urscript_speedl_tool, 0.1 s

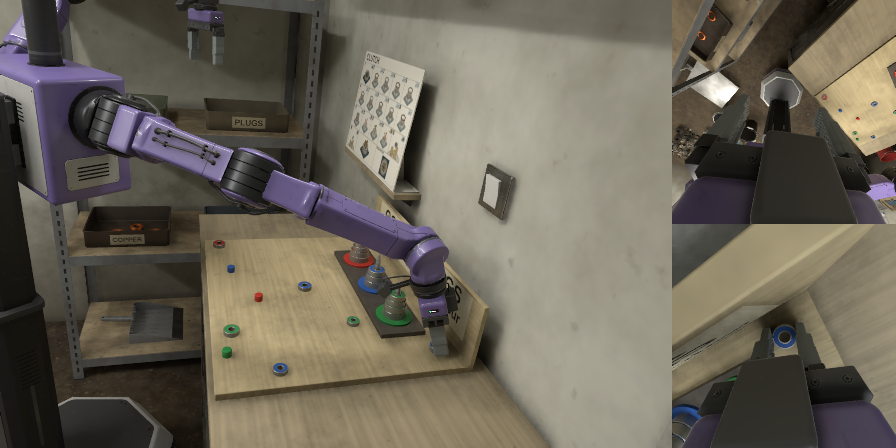R 271 588 802, 33 95 -3, -8 0 -100, 34. L -348 165 1439, 0 100 0, 78 0 -63, 94. Base. Camera 1481, 4 40 91, 99 -11 0

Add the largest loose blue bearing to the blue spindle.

speedl(in_tool([0.006, -0.004, -0.043, 0.04, -0.01, -0.09]), a=5) # right
rq_move(192) # right
speedl(in_tool([0.000, 0.000, 0.000, 0.00, 0.00, 0.00]), a=5) # left
rq_move(0) # left
set_base([0.000, 0.000, 0.00])
